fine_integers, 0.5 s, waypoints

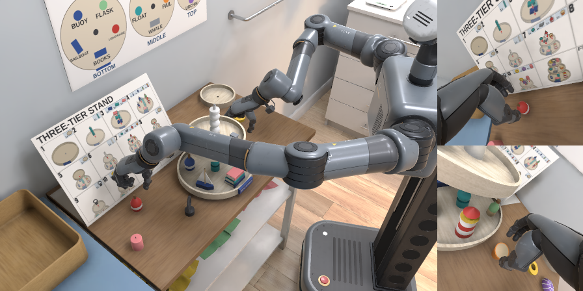R 545 -40 71, 0 -1 -100, 100 0 0, 49, tips 17 14 124, 26 79 125, 6 80 124, -13 40 67. L 792 312 107, -1 0 -100, -100 1 1, 43, tips 17 -17 124, 26 -76 125, 6 -76 125, -13 -40 67. Base. Camera 393 1018 970, 16 -72 -68, -98 -21 0
54474,-3994,7106,22206,22175,-62,4857,1669,1443,12359,2649,7911,12452,560,7988,12415,-1311,4031,6680,79217,31204,10691,22100,-22253,-89,4263,1702,-1700,12380,2617,-7595,12507,560,-7631,12456,-1308,-4008,6706,0,0,0

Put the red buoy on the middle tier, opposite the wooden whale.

54432,-4019,7152,22207,22182,-55,4867,1675,1421,12359,2636,7919,12449,560,7992,12411,-1317,4030,6690,79970,31668,9164,22239,-22191,28,4250,1692,-1703,12384,2629,-7524,12506,560,-7695,12482,-1310,-4008,6717,0,-1,-1
